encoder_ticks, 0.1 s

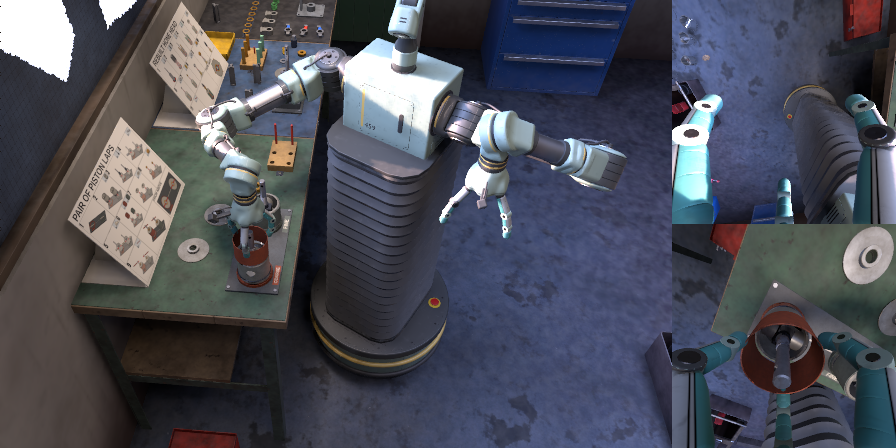R joints 75 32 -70 97 125 -129 -101, 518 -156 158, 1 0 -100, -87 -49 -1, 88, tips 0 -54 147, 44 25 146, -45 25 147. L joints 137 73 -99 123 -117 147 -49, 305 368 385, 0 0 -100, 72 -70 0, 142, tips 0 82 147, 71 -41 147, -71 -41 147. Torso joints 389. Base. Camera 1303 620 1390, -57 -37 -73, -56 83 2
2907,2408,1251,3157,3467,578,900,88,0,-54,147,44,25,146,-45,25,147,3606,2883,922,3447,715,3718,1496,142,0,82,147,71,-41,147,-71,-41,147,389,0,0,2048

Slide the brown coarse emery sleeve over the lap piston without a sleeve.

2887,2408,1259,3159,3443,586,891,73,0,-41,146,29,15,144,-29,16,145,3606,2883,922,3447,716,3718,1496,142,0,82,147,71,-41,147,-71,-41,147,389,0,0,2048
